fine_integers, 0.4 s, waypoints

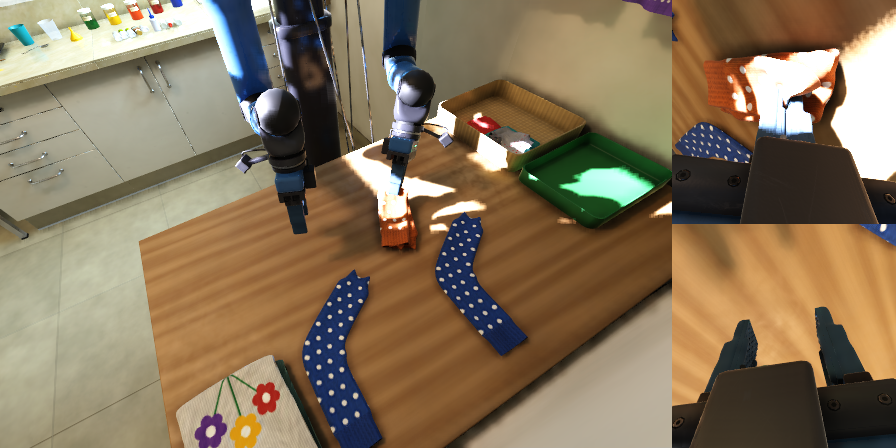R 438 -249 101, 22 -8 -97, 90 -35 24, 54. L 425 -7 57, 33 -38 -86, -56 65 -51, 5. Base. Camera 876 -327 601, -60 21 -77, 43 90 -8
43793,-24920,10116,24266,16564,2054,5368,42479,-687,5723,-10018,26881,-7325,455,0,0,0

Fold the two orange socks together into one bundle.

43757,-24863,10170,24266,16564,2052,5368,41547,-416,3688,-9911,26684,-7647,647,-37,28,2
